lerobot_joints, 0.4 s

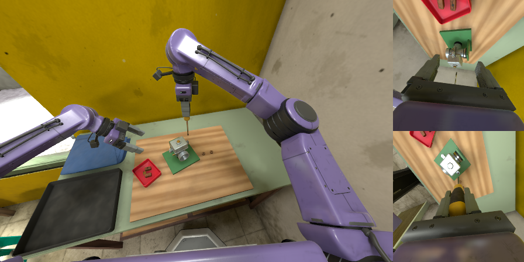R joints 103 7 103 64 -29 -141 -151, 534 8 318, -1 -1 -100, 100 -8 -1, 30. L joints 105 73 76 110 -34 -74 -34, 488 212 198, 9 -64 -76, 99 14 0, 85. Torso joints 686. Base. Camera 130 -4 640, 67 -5 -74, -7 -100 0
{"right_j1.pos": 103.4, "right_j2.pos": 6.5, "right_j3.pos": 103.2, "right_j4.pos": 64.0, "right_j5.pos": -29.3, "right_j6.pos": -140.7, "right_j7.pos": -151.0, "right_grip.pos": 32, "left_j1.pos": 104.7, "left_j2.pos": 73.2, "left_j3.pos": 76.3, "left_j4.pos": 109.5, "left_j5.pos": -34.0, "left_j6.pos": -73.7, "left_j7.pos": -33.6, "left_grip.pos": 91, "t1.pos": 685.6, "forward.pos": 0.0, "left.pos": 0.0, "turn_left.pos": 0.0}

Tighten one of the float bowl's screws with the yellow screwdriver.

{"right_j1.pos": 102.4, "right_j2.pos": 5.2, "right_j3.pos": 105.1, "right_j4.pos": 63.1, "right_j5.pos": -30.4, "right_j6.pos": -142.2, "right_j7.pos": -150.6, "right_grip.pos": 0, "left_j1.pos": 104.7, "left_j2.pos": 73.2, "left_j3.pos": 76.3, "left_j4.pos": 109.5, "left_j5.pos": -34.0, "left_j6.pos": -73.7, "left_j7.pos": -33.5, "left_grip.pos": 91, "t1.pos": 685.7, "forward.pos": 0.0, "left.pos": 0.0, "turn_left.pos": 0.0}
